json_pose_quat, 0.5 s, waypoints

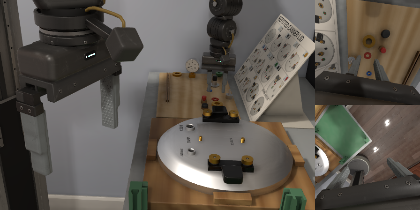R 502 -329 335, 0 0 -100, 0 -100 0, 110. L 346 540 53, 0 0 -100, -93 -36 0, 38. Base. Camera 777 -625 567, -45 78 -43, 86 50 2
{"right": {"position": [0.502, -0.329, 0.335], "rotation": [0.000, -1.000, 0.000, 0.001], "gripper": 0.110}, "left": {"position": [0.346, 0.540, 0.053], "rotation": [0.001, -0.825, 0.565, 0.000], "gripper": 0.038}, "base": [0.000, 0.000, 0.000]}

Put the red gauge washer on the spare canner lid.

{"left": {"position": [0.345, 0.539, 0.023]}}
